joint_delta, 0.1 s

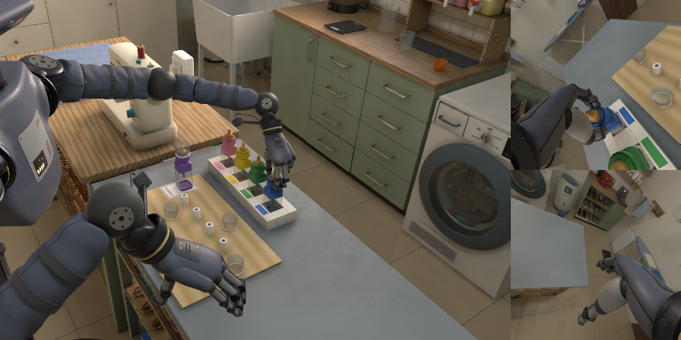R joints 41 74 -13 118 72 -90 31, 474 -385 378, 0 0 -100, 100 0 0, 96, tips 15 -12 123, 21 106 124, 4 106 125, -13 107 122, -28 104 102. L joints 71 35 -75 47 110 -65 -67, 668 255 142, -1 0 -100, -37 93 0, 42, tips 15 -18 124, 24 -74 125, 6 -75 125, -10 -43 56, -22 -41 51. Torso joints 818. Base. Camera 507 -902 987, 7 82 -57, 100 -6 4

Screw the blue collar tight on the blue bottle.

R501500500502501499501500 L495526492556476547583507t500504500i500494500m500495500r500500500l500500500
